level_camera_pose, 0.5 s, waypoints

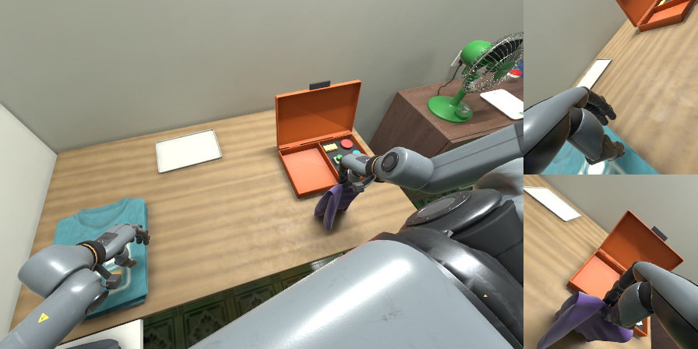R 244 571 383, 0 100 0, -29 0 96, 0, tips 15 35 124, 24 50 125, 6 51 125, -13 47 121. L -334 624 196, -1 100 -2, -14 -2 -99, 40, tips 17 -19 124, 26 -75 125, 6 -75 124, -15 -75 121. Base. Camera 754, 0 81 58, 100 0 0
R561643346500600500471500596000t500500500i500500500m500500500r500500500 L417656299499600498486498401040t500500500i500500500m500500500r500500500 B500500500

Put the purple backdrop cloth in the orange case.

R548664388496599511471488595000t503518494i499490496m500495498 Lt500501500m500500499r500501500
